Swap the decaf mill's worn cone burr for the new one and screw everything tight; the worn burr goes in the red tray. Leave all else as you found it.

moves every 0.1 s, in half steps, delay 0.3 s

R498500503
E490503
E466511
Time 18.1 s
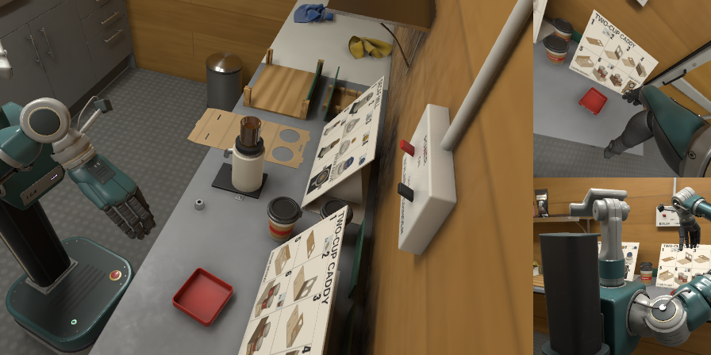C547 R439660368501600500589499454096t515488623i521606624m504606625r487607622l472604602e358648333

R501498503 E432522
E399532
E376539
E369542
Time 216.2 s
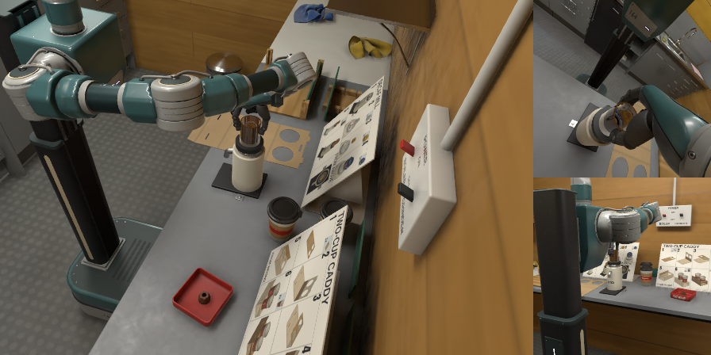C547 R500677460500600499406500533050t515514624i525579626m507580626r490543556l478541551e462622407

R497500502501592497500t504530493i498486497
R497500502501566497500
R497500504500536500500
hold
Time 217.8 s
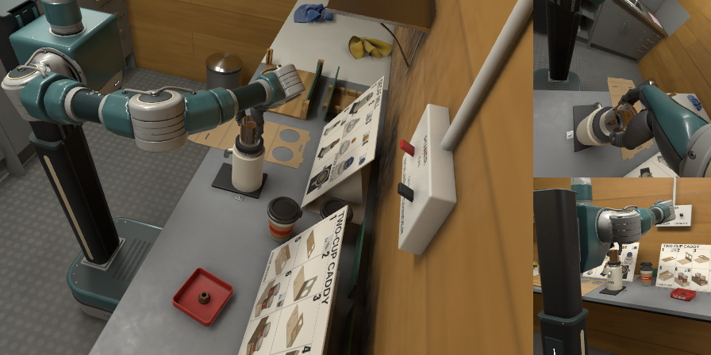C547 R500677460500600500433500574058t515510625i524583625m506584626r490543556l478541551e455621391

R498498501498384501500m500499500l500500503e516484587
R499498503498384501500r500500502l500500502e504458578
R499498503499386498500r500500502e497444561
R498498501499386498500r500500502
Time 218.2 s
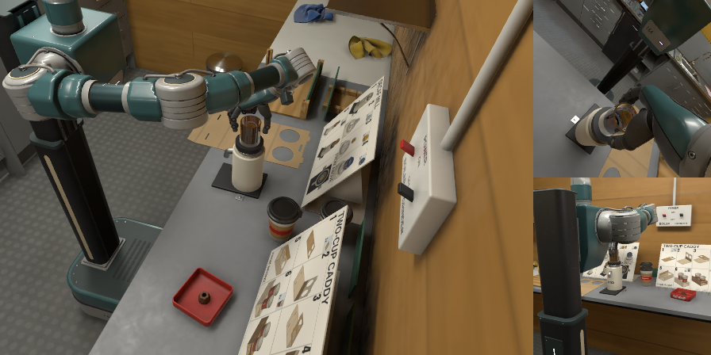C547 R500677460500600501401500511067t515506625i524588625m506588625r490541562l479539557e463624411

R497498499498386501500r500500502l501500501e496482505
R497500499498386501500e498502480
R498500501500386500500r500499501e497508461
R499498503502386499500r500499501e487482457
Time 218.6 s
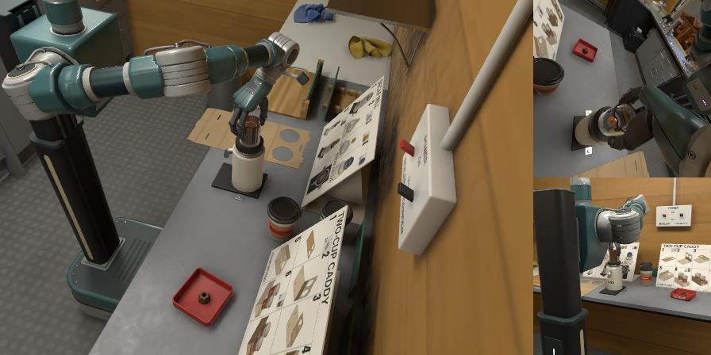C547 R500677460500600500433500426067t515506625i524588625m506588625r490541564l478539559e463614422

R498498501500388500500e475446459
R497498499500388500500
R497500502501386502500
R498500501501386502500
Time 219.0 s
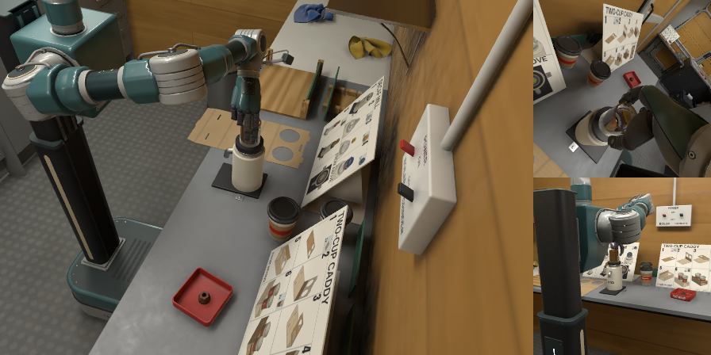C547 R500677460500600500500500400066t515506625i524588625m506588625r490540566l479539559e461613415

R498500501500386500500
R497500502502388499500
R497500502503388501500
R498500501503390501500
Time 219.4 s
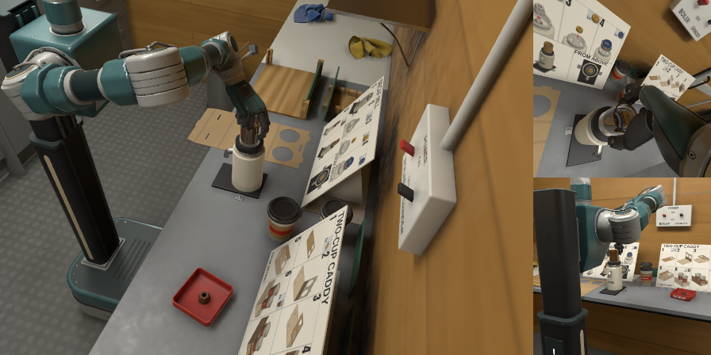C547 R500677460499600499581500441066t515506625i524588625m506587625r490540566l479539559e455605402

R501500502503410501500
R501500502502434499500
R500498504502464499500
hold
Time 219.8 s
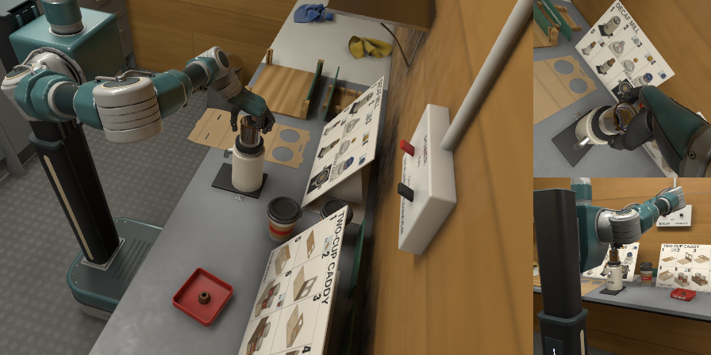C547 R500677460500600499599500517066t515506625i524588625m506587625r490540566l479539559e446609382

R499500503
hold
Rt500502500i500497500m500497500
Rt500508500i500492500m500492500
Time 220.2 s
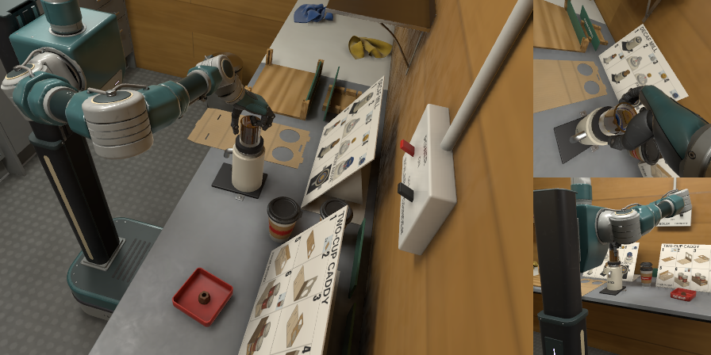C547 R500677460500600500592500539066t515506625i524588625m506587625r490540566l479539559e443612376

Rt500511500i500488500m500488500
R499500503500502500500t500511500i500488500m500488500
Rt500499500i499500500m500499500
R497500502498504501500t501510499i499496500m500496499r500500499l500500499
R497500502498510501500t502522496i499491498m500491497r500500497l500500497
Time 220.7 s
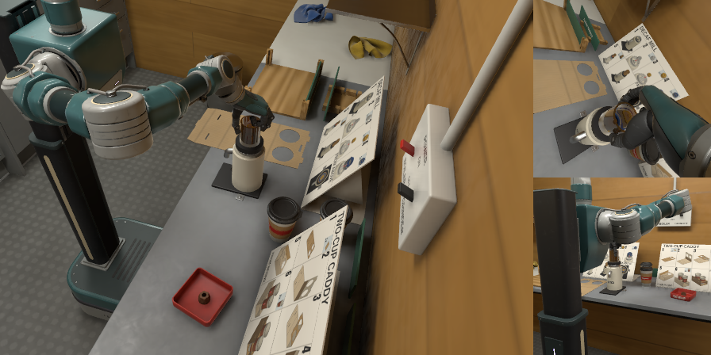C547 R500677460500600500592500538053t515512625i524581626m506581625r490540566l479539559e443612376

R496500502500526500500t502529494i499486498m499486496
R497500502500546500500i498486498r500500497l501500497
R499500503498576501500t502529494i498483498m499484496r500500497
R499500503498600501500r500500497l501501498
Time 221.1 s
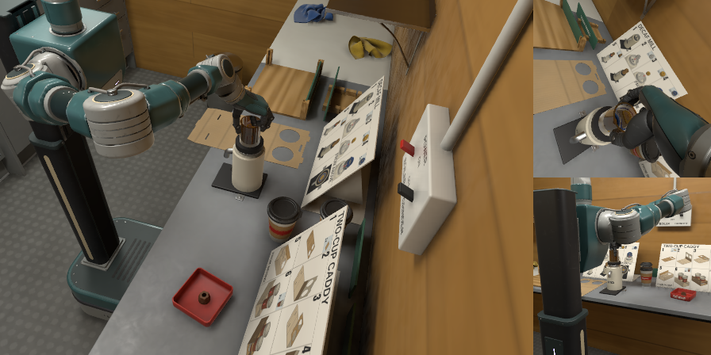C547 R500677460500600500593500536052t515513625i524580626m507580626r490540565l479539559e443612377

R499498503497612499500i499483497m500484496r500500497l500500498e547476593
R498498501497614499500
R498498501497614499500t502530493i498484497r500501497l500500498
R498498501497614499500
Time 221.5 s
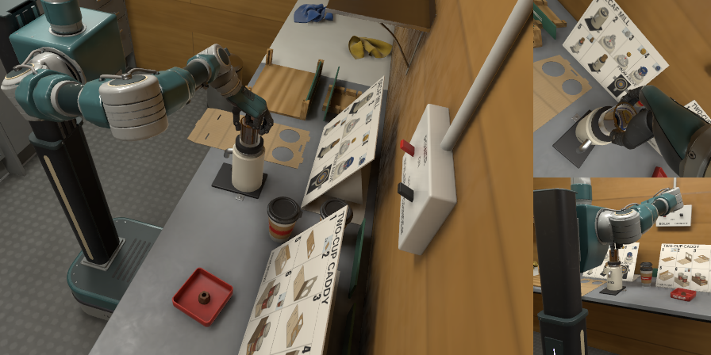C547 R500677460499600500599501485050t515514624i524580626m506579625r490540561l479540555e449608387

R498498501497614499500e530508586
R499498503499614498500t503530493r500501499l500501499e527526570
R498498501499614498500e530558550
R498498501498614501500e521542546
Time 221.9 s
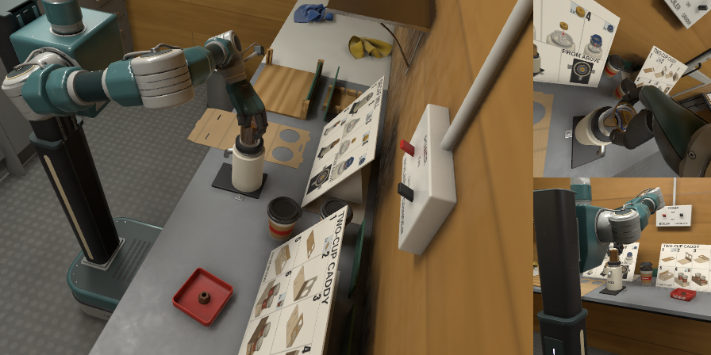C547 R500677460500600500564500423050t515514624i524579625m506579625r490540558l479540553e457608406

R498498501498614501500r499501499l500501499e510510547
R498498501497612499500e504498537
R498498501499612498500
R498498501499614498500
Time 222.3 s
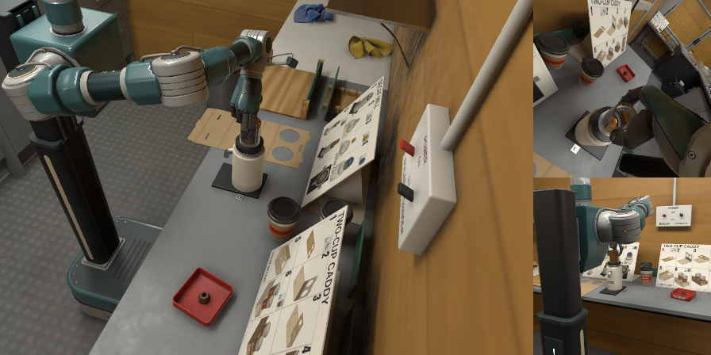C547 R500677460500600501485501401050t515514624i524579625m506579625r490541557l478541552e462615418

R498498501499614498500e506552462
R497498499498612501500
R497500499500614500500
R496500500499614498500
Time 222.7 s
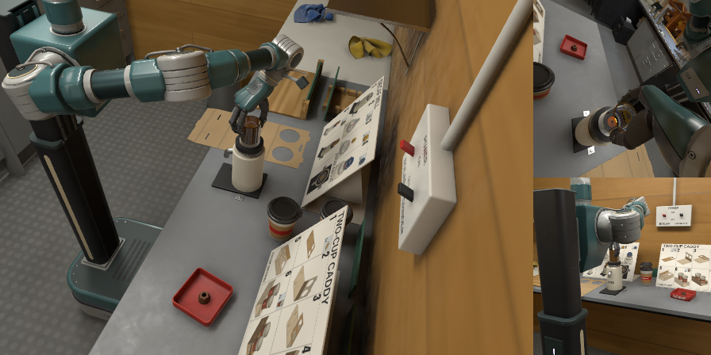C547 R500677460500600500412500453050t515514624i524579625m506579626r490542556l478542551e463617421

R496500500499614498500
R496500502500614500500
R496500502500614500500
R496500502500610500500
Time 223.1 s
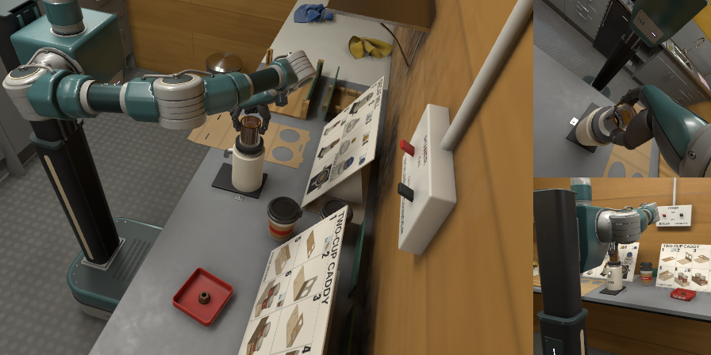C547 R500677460501600500406501533050t515514624i524579625m506579626r490542556l478542551e462623406

R497500502501592497500
R497500502501566497500
R497500502501536497500
hold
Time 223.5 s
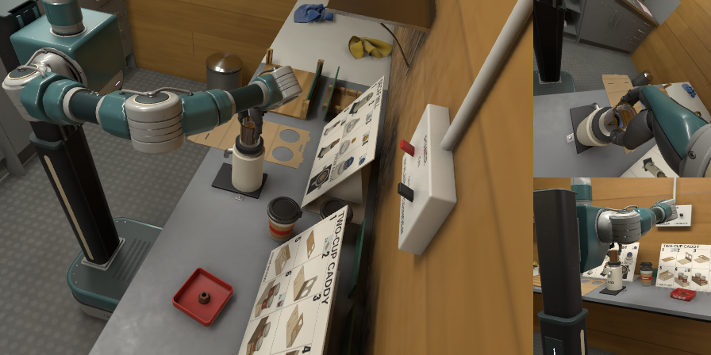C547 R500677460499600499451500587050t514514624i524579625m506579625r490542556l478542551e453619387

hold
hold
R497500502500496500500t502515498i499492499m500492498
R497500502500492500500t499500500i500499500m500499500
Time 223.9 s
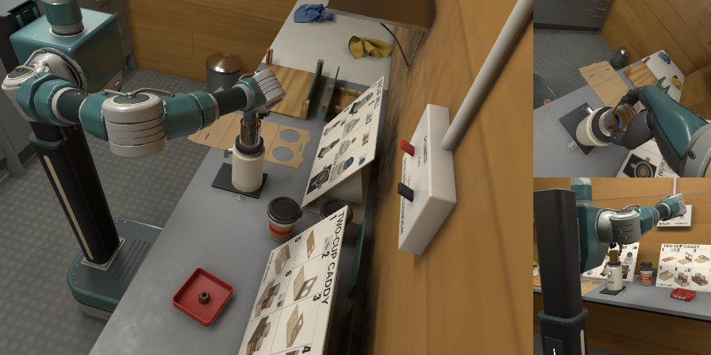C547 R500677460500600500490500600050t514514624i524579625m506579625r490542556l478542551e448616381

R497500502498474501500t500499500i500501500m500501500
R497500502498452501500t500499500i500502500m500502500
R499500503500424500500t501499500i500502500m500502500
R499500503500400500500t500498500i500502500m500502500
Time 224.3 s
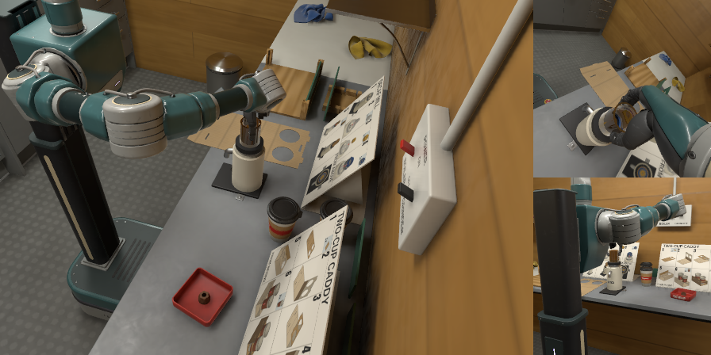C547 R500677460500600500488500599052t514513624i524580625m506579626r490542556l478542551e448616381

R499500503501388502500t500493500i500507500m500507500r500500503l500499503
R499498503501386502500t500494500i500505500m500506500r500499504
R497498504500386500500t501497500m500503500r500498507l501498506
R497498504497386499500
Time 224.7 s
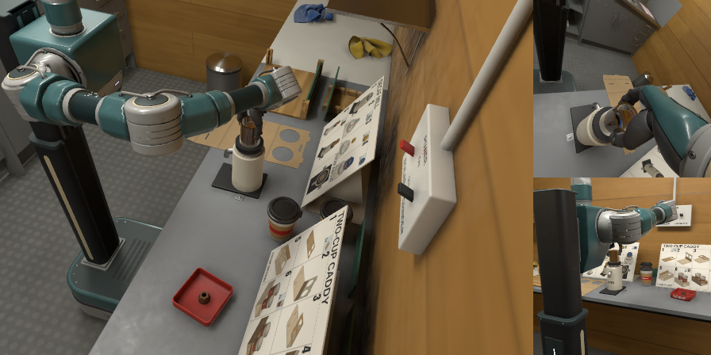C547 R500677459500600500441500580057t514511624i524583625m506583626r490542556l478542551e456622391

R499498503497384499500r500500504l500500503e517480589
R499498503498384501500r500500502l500500502e505454579
R498498501498386501500r500500502e497446561
R498498501498386501500
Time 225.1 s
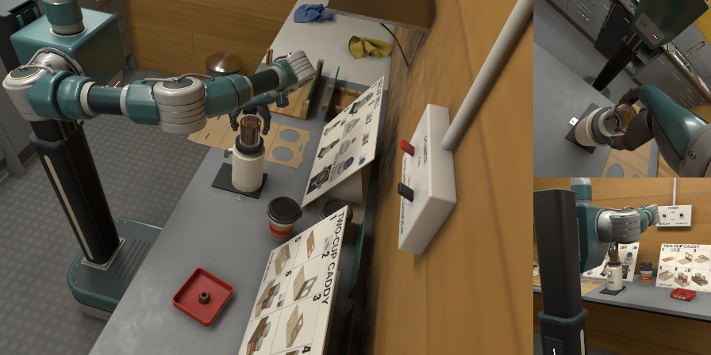C547 R500677460500600501401500511067t515506624i524587625m506588626r490540563l479539557e463624410

R498498501500386500500l501500501e496482505
R498500501500386500500e496500477
R497500499500386500500e497506461
R498500501502386499500e487480457
